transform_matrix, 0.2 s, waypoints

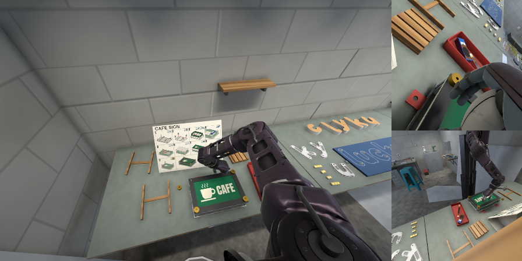R 430 -353 928, 0 0 -100, -29 -96 0, 38, tips 13 14 104, 20 64 105, 5 65 105, -8 34 56, -18 33 50. Base. Head -28 42. Camera 125 -42 1606, 66 -34 -67, -47 -89 0
matrix: 0.956 -0.292 -0.003 0.430 -0.292 -0.956 -0.001 -0.353 -0.002 0.002 -1.000 0.928; gripper: 0.038; thumb: 0.013 0.014 0.104; index: 0.020 0.064 0.105; middle: 0.005 0.065 0.105; ring: -0.008 0.034 0.056; little: -0.018 0.033 0.050
base: 0.000 0.000 0.000
head: -0.484 0.732

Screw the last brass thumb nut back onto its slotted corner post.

matrix: 0.996 0.087 -0.002 0.444 0.087 -0.996 0.000 -0.303 -0.002 0.000 -1.000 0.931; thumb: 0.012 0.015 0.104
